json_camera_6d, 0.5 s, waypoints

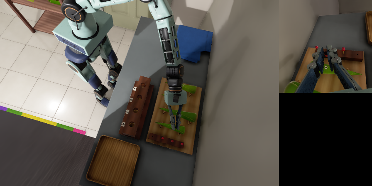R 185 167 783, 6 97 24, -99 8 -7, 10. Base. Camera 950, 4 -35 -94
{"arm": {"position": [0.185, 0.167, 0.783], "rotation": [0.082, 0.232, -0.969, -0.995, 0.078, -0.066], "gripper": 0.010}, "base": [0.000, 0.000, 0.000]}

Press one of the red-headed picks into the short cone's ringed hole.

{"arm": {"position": [0.200, 0.160, 0.787], "rotation": [0.083, 0.234, -0.969, -0.995, 0.081, -0.066], "gripper": 0.000}, "base": [0.000, 0.000, 0.000]}
